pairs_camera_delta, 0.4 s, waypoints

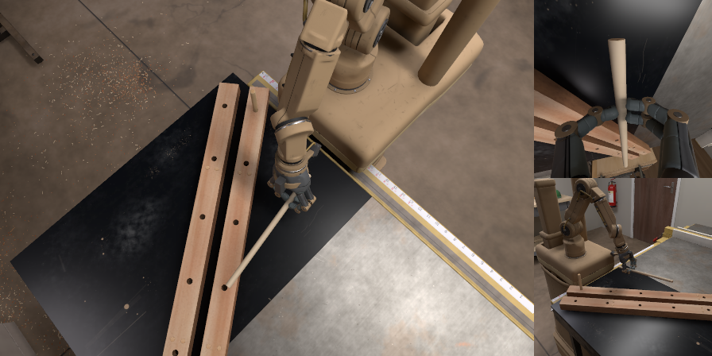R 50 52 754, 4 61 79, 80 45 -39, 6, tips 0 -12 108, 10 9 109, -10 9 109. Camera 815, -5 -30 -95

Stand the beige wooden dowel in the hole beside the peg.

position x=-10 y=-18 z=-44 rotation rx=-7.2 ry=+19.2 rz=+19.9 grip=-6 thumb thumb_x=+0 thumb_y=+9 thumb_z=-5 index index_x=+0 index_y=-7 index_z=-3 middle middle_x=+0 middle_y=-8 middle_z=-4
